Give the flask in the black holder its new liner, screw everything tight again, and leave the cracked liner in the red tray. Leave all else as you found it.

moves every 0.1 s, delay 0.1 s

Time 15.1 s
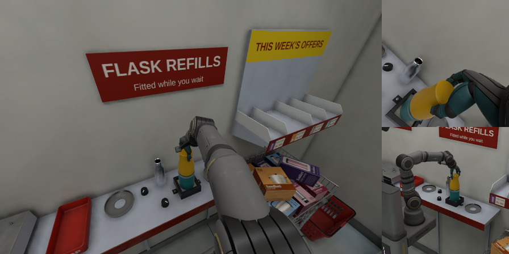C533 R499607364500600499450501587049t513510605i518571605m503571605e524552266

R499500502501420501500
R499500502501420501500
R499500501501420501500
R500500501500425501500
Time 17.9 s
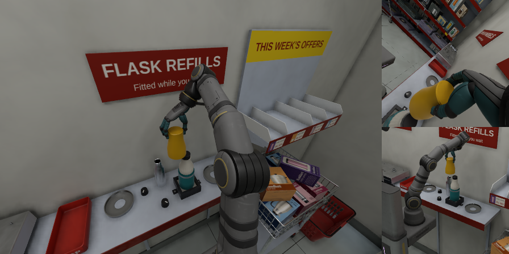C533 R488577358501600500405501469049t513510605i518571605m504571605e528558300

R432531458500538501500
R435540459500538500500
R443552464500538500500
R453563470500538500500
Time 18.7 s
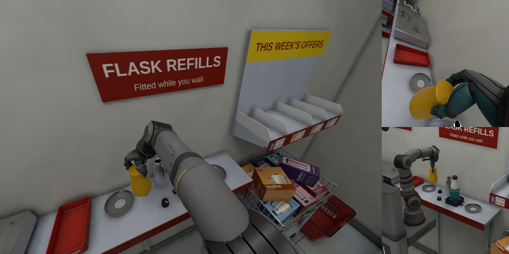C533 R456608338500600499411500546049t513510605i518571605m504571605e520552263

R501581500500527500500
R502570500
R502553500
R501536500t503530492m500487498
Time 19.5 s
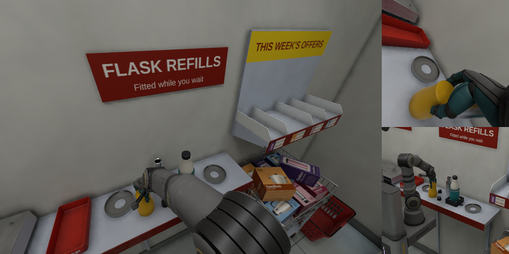C533 R456639338500600500428500569049t514510604i518571605m503571605e518552269

hold
R501500501
hold
Re504500503
Re507499506
hold
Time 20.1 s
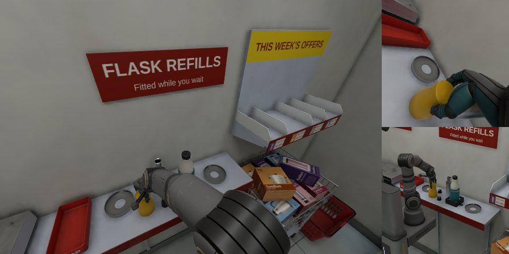C533 R456639338500600500428500569049t514510604i518571605m503571605e518552269

Re508499508
hold
Re507499507
hold
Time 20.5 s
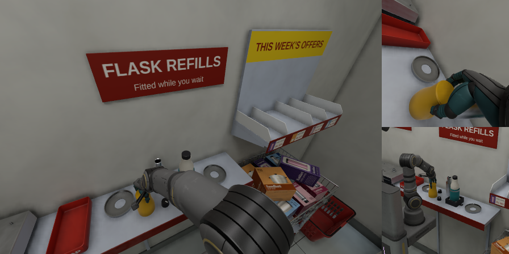C533 R456639338500600500427500569049t514510604i518571605m503571605e521551271

Rt501530493e506500506
hold
hold
Rt500520497i500487499m501492499e505500505
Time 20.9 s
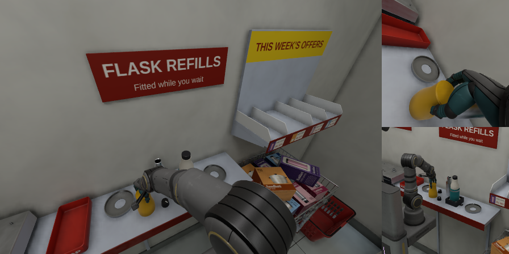C533 R456639338500600500428500569049t514510604i518571605m503571605e522551273

Rt500505500i500497500m500498500
Rt500499500i500501500m500501500
Rt500499500i500502500m500502500
Rt500499500i500502500m500502500
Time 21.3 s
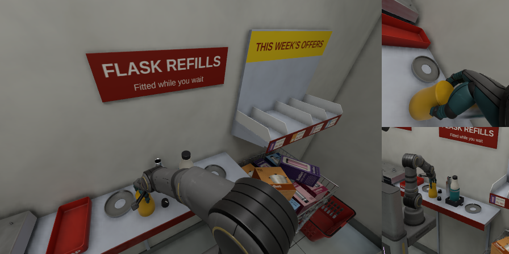C533 R456639338500600500427500569051t514508605i518572605m503571606e524551274

Rt500498500i500502500m500503500
Rt500492499i500506500m500506500
Rt500489500i500509500m500510500
Rt499492500m500507500
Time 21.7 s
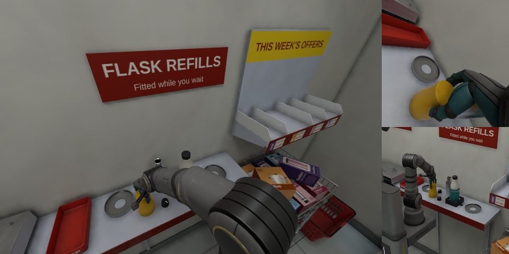C533 R456639338500600500428500569058t514505604i518575606m503575606e524551274

Ri500503500m500503500
Rt499500500i500499500
Rt500501500
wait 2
R500496501
R500485501
R500469501500502500500
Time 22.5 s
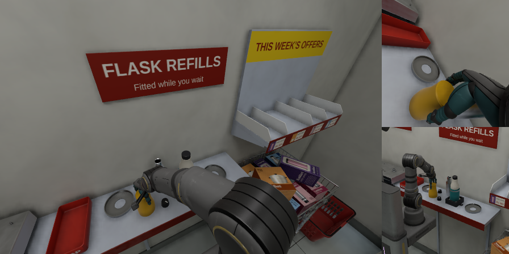C533 R456639338500600500428500569071t513498605i518581606m503581606e524551274

R500449501500509500500
R502433501500520500500
R506424504500537499500
R515423509500552499500
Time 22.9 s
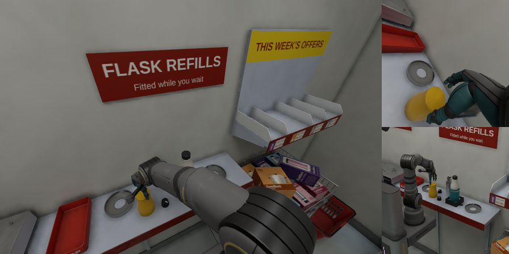C533 R456627338500600499432500574071t513498604i518581606m503581606e527551269

R530430519501563499500
R544441528501568500500
R557457537501570500500
R565470541501570500500
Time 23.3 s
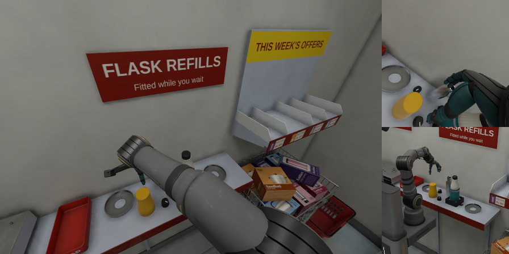C533 R462605342500600499482501598071t513498604i518581606m503581606e527552263

R570481544501570500500
R571490544500570499500
R571500544500570499500
R563513540500566499500
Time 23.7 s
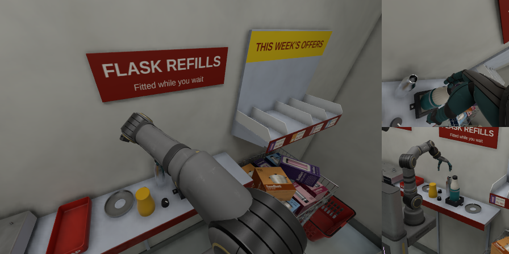C533 R482597354499600500552501585071t513498604i518581606m503581606e523551271

R546531529500555499500
R527544516500540499500
R511547506500523499500
R504539502
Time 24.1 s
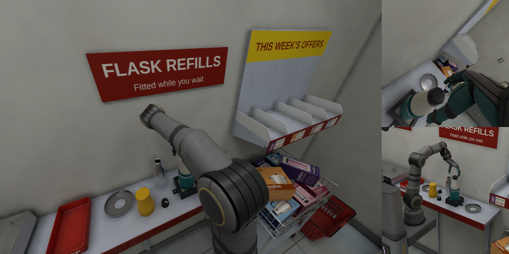C533 R498603364499600500592501539071t513498604i518581606m503581606e520553287

R501525501
hold
R500505500
hold
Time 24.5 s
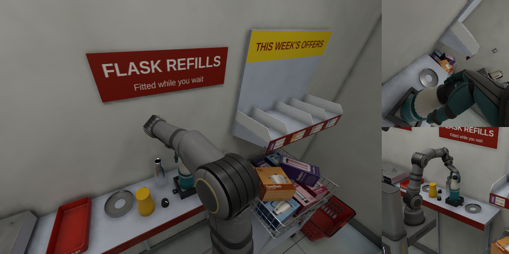C533 R499613364500600500595500530071t513498604i518581606m503581606e519554290

hold
hold
Rt500504500i500497500m500497500
Rt500505500i500496500m500496500
Rt500505500i500496500
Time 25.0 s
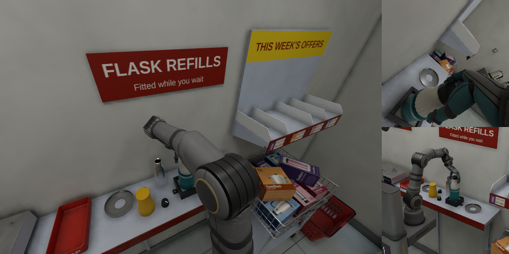C533 R499613364500600500595500530067t513500605i518579606m503580606e519554290

Rt500505500i500496500m500496500
Rt500505500i500496500m500496500
Rt500505500i500496500m500496500
Rt500504500i500496500m500495500
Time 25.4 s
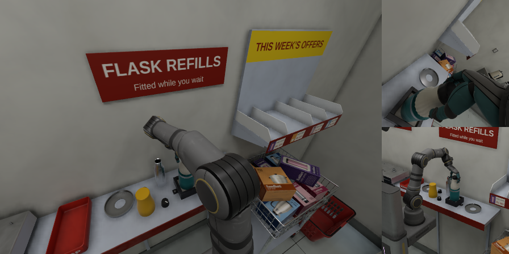C533 R499613364500600500595500530057t513506605i518574606m503575606e519554290

Rt500504500i500496500m500495500
Rt500504500i500496500m500495500
Rt500504500i500496500m500495500
Rt500504500i500495500m500494500
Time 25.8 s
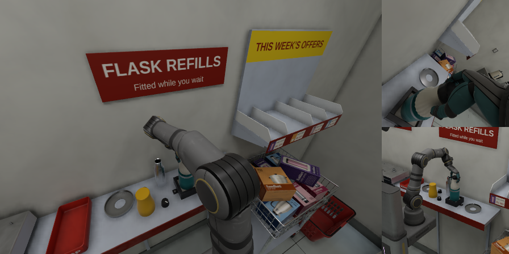C533 R499613364500600500595500530047t513510605i518570606m503570606e519554290

Rt500504500i500495500m500494500
Rt500504500i500495500m500494500
Rt500504500i500500499m500494500
Rt500506499i500496499m500498499
Rt501515497i499490498m501495498
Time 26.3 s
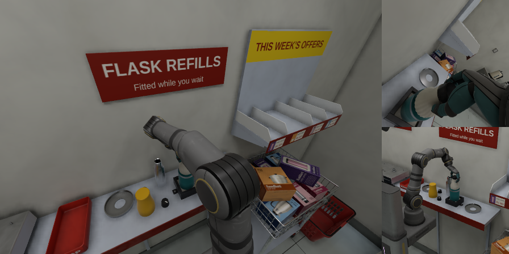C533 R499613364500600500595500530039t513513605i518566605m503563606e519554290

Rt501520495i499487498m501494497
Rt501516497i499489499
R500500501500499500500t501517496i500488498m500492498
R500501501500493500500
R500503501500486500500
R500503500500475500500i499488498
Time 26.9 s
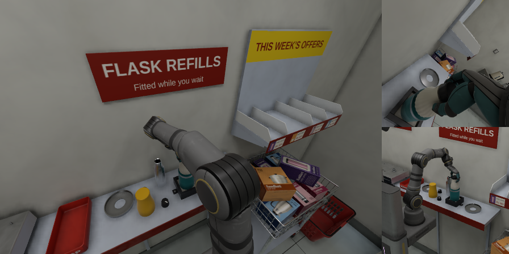C533 R499614364500600500594500533036t514515604i518564605m503563605e519554290

R500502500500465500500t500519496i499487498
R500502501500457500500t498521495i499485497m501491498
R500502501500449500500t496523494i500483497
R499502501500439500500t494523494i500483496
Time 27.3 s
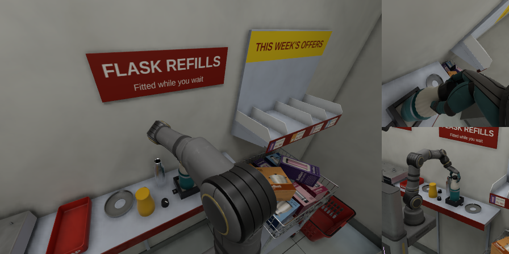C533 R499614364500600500578500563035t519516604i517564605m502562605e521552282

R499502501500432500500t493523494
R499501501500429500500
R500500500501430500500
R501500500501432501500m501489497
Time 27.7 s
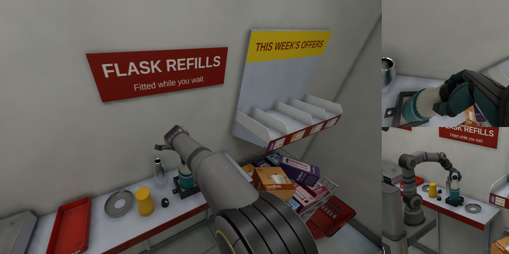C533 R498614364500600499521501598035t512516604i518564605m503564606e524551269

R501500501501434501500
R501500501501434501500
R501499502501431501500t502523494
R501499502501428501500
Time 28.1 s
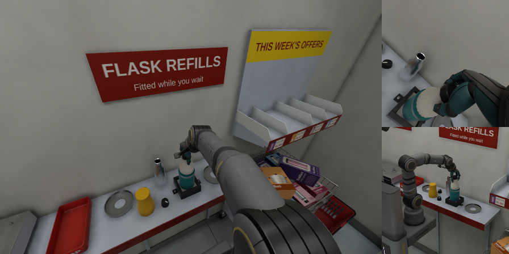C533 R499614364501600498454502589035t511516604i518563605m503564605e530552267

R500498502501425501500
R499498502501423502500
R499498502501422502500
R499498502501425502500
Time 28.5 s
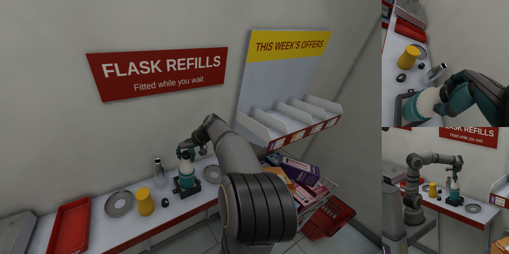C533 R499613364502600499405502532035t511516604i518563605m503564605e526552280

R500498502500432502500
R500499501500446502500
R500499500499465501500t503523494
Rt502521494i500486497m501490497
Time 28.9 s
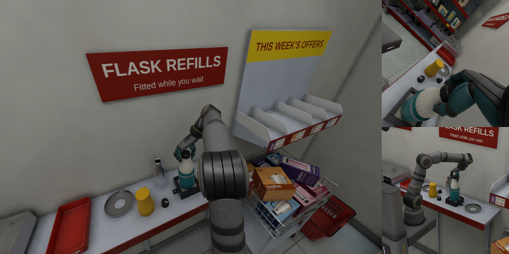C533 R499613364501600500406501465035t511516604i518563605m503564605e519557297

Rt502517496i500489498m501491498
Rt501518496m501492498
Rt501521495i499487497m500491497
Rt501523494i499486497m500490497
Rt501513498i499492499m500495499
Rt500501500i500499500m501500500
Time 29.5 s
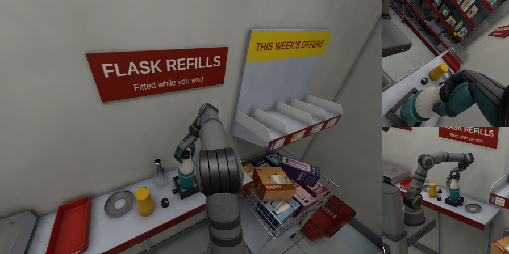C533 R499613364500600500410500456035t513515604i518563605m503563605e518559301

R500499500500502500500t500499500i500501500m501501500
R500499500500504500500t500499500i500502500m500502500
R500499501500512500500t500499500i500502500m500502500
R500500501500525500500t500498500i500503500m500503500
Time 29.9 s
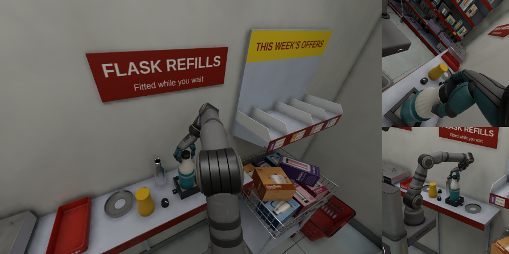C533 R499613364501600500409500458040t513513605i518565605m503565606e518559301

R500500501500541500500t500494500i500506500m500505500
R501500500500555500500t500494500i500504500
R501499499500565500500t500497500
R501499499500570500500
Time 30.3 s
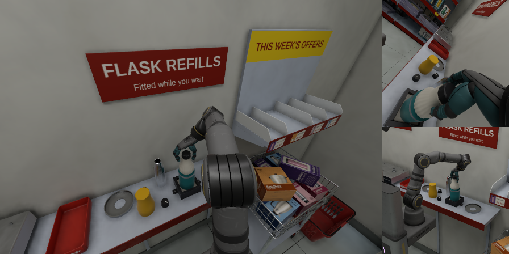C533 R499613364501600500400501498050t513507605i518570605m503570606e520555293

R500500499501573501500t500501500
R500500500501574501500
R500499501501573501500i499500500
R500498502502571501500
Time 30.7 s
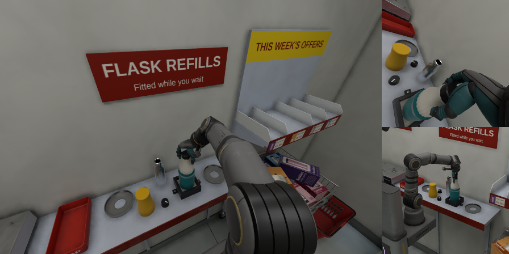C533 R499614364501600498426502567050t513508605i518570605m503570606e528551275

R499497503502569501500
R498498502502568500500
R499498502502568500500
R500499502502570500500
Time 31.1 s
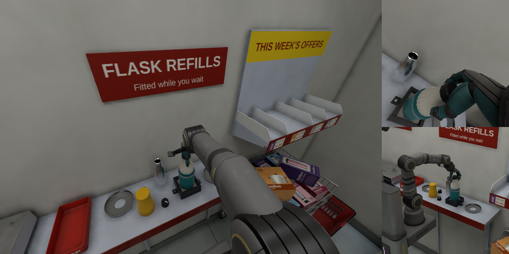C533 R499613364500600498488502599050t513508605i517570605m503570606e529552266

R500499503502572500500
R501499503502574499500
R500498503502573499500
R501498502502568499500
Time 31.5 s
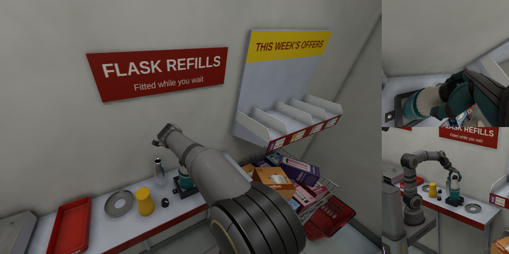C533 R499613364500600498558502581050t513508605i517570605m503570606e524551272

R500499501501559499500
R501500501501542499500
hold
R501500500
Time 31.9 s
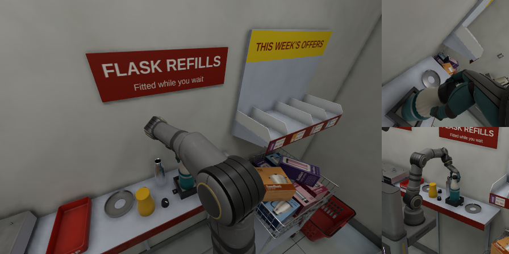C533 R498613364499600500592501539050t513508605i517570605m503570606e520554288

hold
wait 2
Rt500503500i500497500m500497500
Rt500505500i500495500m500494500
hold
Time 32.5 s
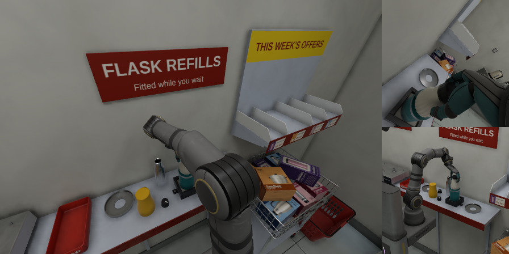C533 R499613364500600500595500530049t513508605i517570605m503570606e519554290

Rt500505500i500495500m500494499
Rt500504500i501500500m500494499
Rt500504500i500501500m500494500
Rt500505499i500496499m500498499
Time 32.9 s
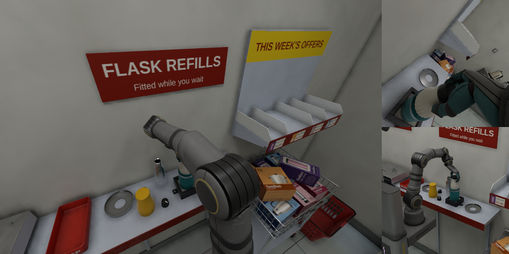C533 R499613364500600500595500530039t513513605i518566605m503563606e519554290

Rt501514497i500490498m500496498
Rt501523494i500484497m500493497
Rt502524494m500491498
R500499501500498500500t502524494i499483497m501490498
R500499501500485500500t501516497i499488498m501492499
R500499501500469500500m501493498
R500500500499451500500
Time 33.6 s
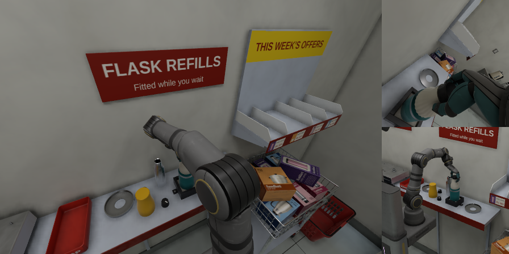C533 R499613364500600500595500533035t513515604i518564605m503562605e519554289

R500500500499438500500
R500500500500430500500
R500500500500427500500
R500499500501427500500t501519496i500488498
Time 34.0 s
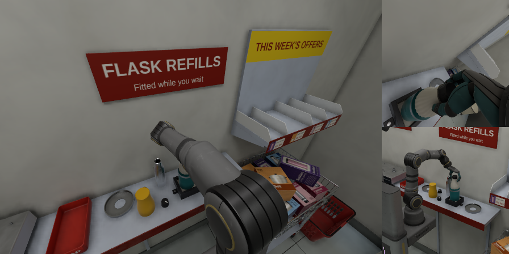C533 R499613364500600499563501578036t513515604i517564605m504562605e523551276

R500499501501429501500t501522494i500486497m500492498
R501499501501431501500t501525494i500484497m500491498
R501500502501433501500
R501500502501432501500
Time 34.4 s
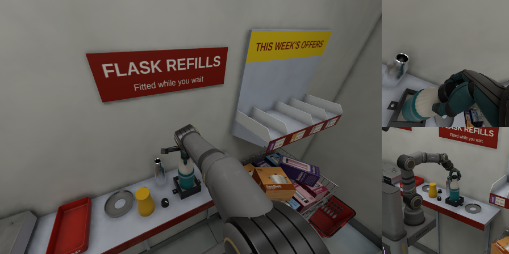C533 R498613364500600498493502600035t513515604i518564605m503562605e527552266

R501500502501430501500
R500500502501427501500
R499499502501425501500
R498499502501423501500
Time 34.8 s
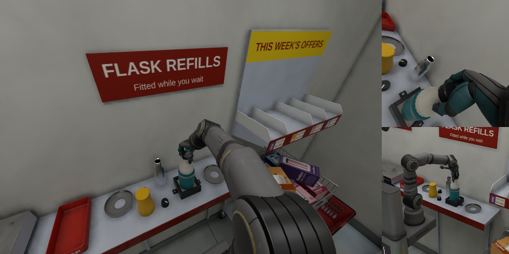C533 R499613364501600498430502571035t513516605i518564605m503562605e529551272

R498499501501423501500
R499499501501427501500
R500499500500434502500
R500499500499448501500
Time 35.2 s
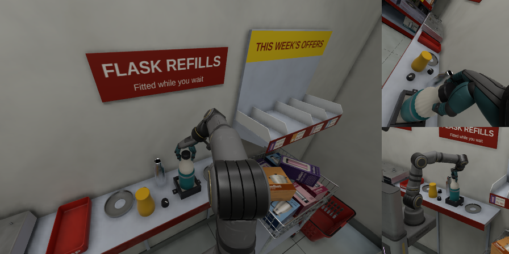C533 R499613364501600500400501500035t513515605i518564605m503562605e522554290

R500500500499467501500t501521495i499486497m501492498
Rt500517496i499489498m501494498
hold
hold
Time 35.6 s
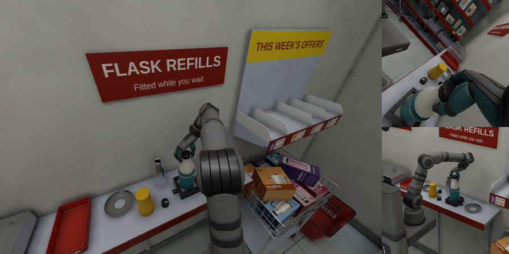C533 R499613364500600500410500457035t513515605i518564605m504562606e518559301

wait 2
Rt500509499i500494499m500497499
R500499500500501500500t500500501i500499500m500499500
R500499500500503500500t500499500i500501500m500501500
R500500500500507500500t500499500i500502500m500502500
R500500500500520500500t500499499i500503500m500503500
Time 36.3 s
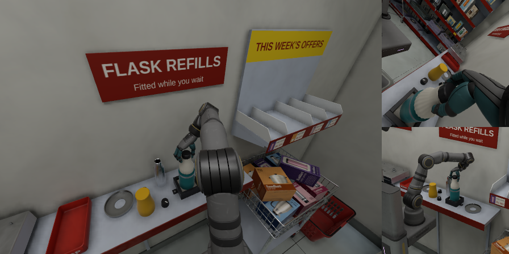C533 R499612364500600500410500456039t512512605i518564606m504563606e518559301

R500500500500534500500t500498500i500503500m500503500
R501499500500550500500t501495500i500505500m500506500
R501499500500562500500
R501499500500569500500t500498500
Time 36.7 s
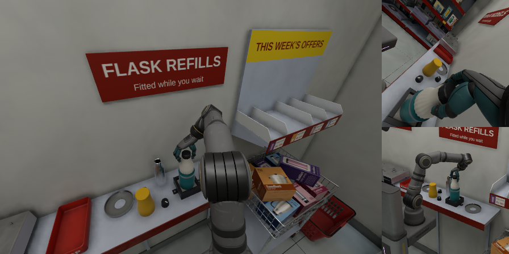C533 R498613364501600500401501483045t512510605i518568606m504567606e520556294

R501500500500572500500
R500500500500573501500
R500500500501573501500
R499498501502572501500
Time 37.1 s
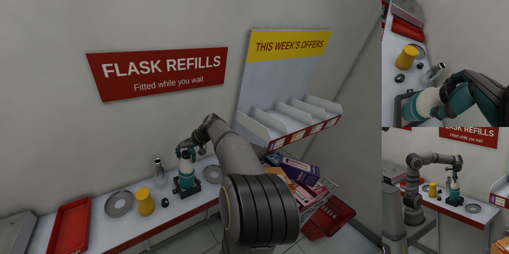C533 R499613364502600499415502553050t513508605i518570606m504570605e528551277

R499497502502570501500
R499497502502568500500
R499498503502568500500
R500499503502569500500
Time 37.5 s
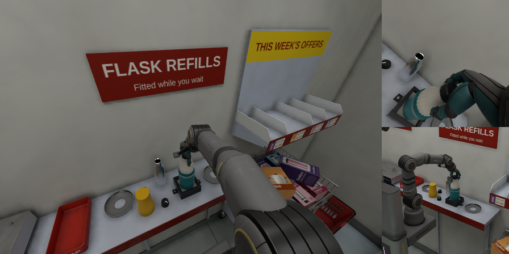C533 R499613364501600498473502596050t512508605i518570606m504570605e529552266

R500499503502571500500
R500499503502573499500
R501498503502575499500
R501498502502571499500
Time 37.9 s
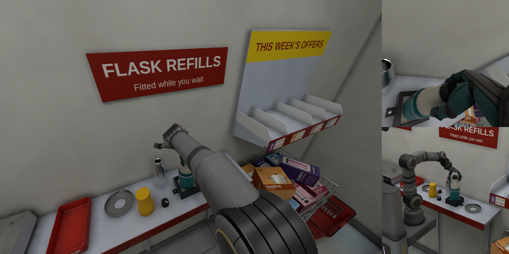C533 R498613364500600498543502590050t512508605i518570606m504570605e524551271

R501499502502565499500
R500500500501549499500
hold
R500500500500515499500
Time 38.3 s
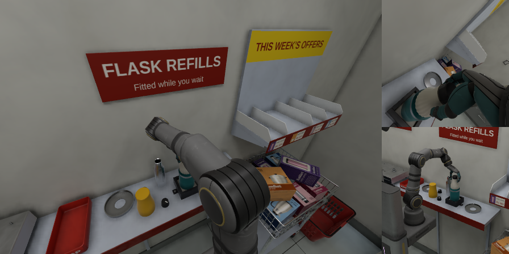C533 R499612364499600500591501542050t512508605i518570606m504570605e520553287

hold
hold
R501500501500500500500
Rm500499500
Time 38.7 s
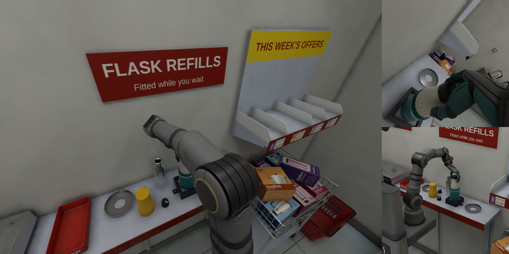C533 R499612364500600500596500529050t512508605i518570606m504570605e519554290

Rt500505500i500495500m500495500
hold
Rm500495500
Rt500504500i500495500m500495500
Rt500504500i500495500m500494500
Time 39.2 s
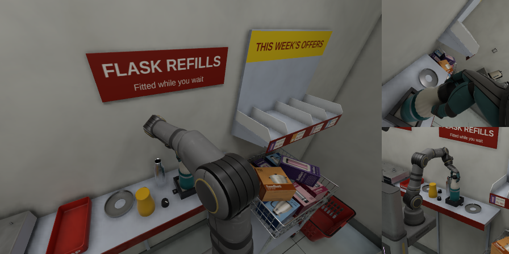C533 R499613364500600500595500530042t513512605i518566606m504565606e519554290

Rt500504500i500499500m500497500
Rt500505499i499497499m500498499
Rt501515497i499491498m500496498
Rt502523494i499484496m500492497
Rt502524494
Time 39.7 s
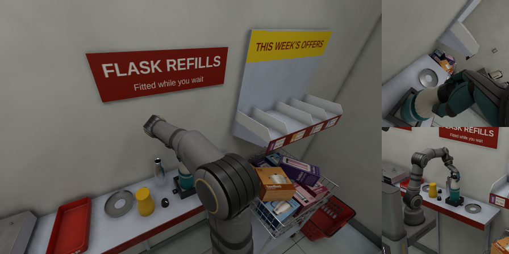C533 R499613364500600500595500530037t512514604i518564605m503563605e519554290

R500499500500491500500t502524493i500482496m500490497
R500499500500476500500t502524494
R500499500500457501500
R500499500500442501500
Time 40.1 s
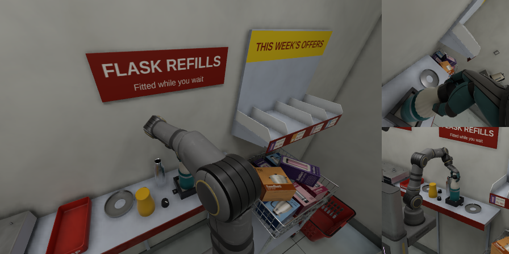C533 R499613364500600500593500537035t513515604i518563605m503562605e519554288

R500499500500432500500
R500499500500428500500
R500499500501427500500
R500499501501428500500
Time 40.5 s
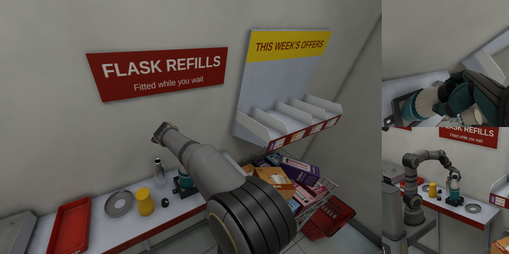C533 R498613364500600499553501585035t513515604i518563605m503562605e523551273

R501499501501430500500
R501499501501432500500
R501499502501433501500
R501500502501431501500
